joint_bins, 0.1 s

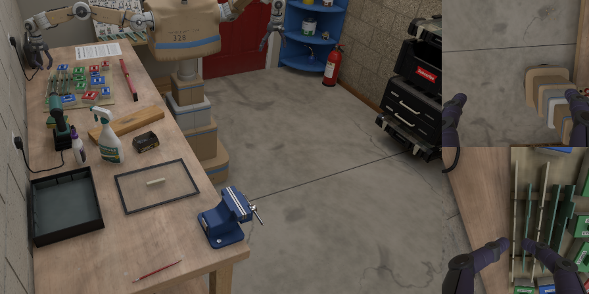R joints 23 114 -99 39 -29 71 -23, -29 -817 1006, 9 0 -100, 13 99 1, 15, tips 0 -16 146, 0 15 147. L joints 142 20 -146 68 -82 55 -153, 439 356 1149, 0 0 -100, 0 -100 0, 126, tips 0 75 146, 0 -74 147. Torso joints 501. Base. Camera 2055 -636 1965, -71 31 -63, 38 92 2

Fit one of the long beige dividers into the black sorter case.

135 124 123 128 128 123 128 30 128 128 128 128 128 128 128 128 128 128 128 128 128 255 128 128 128 128 128 128 128 128 128 128
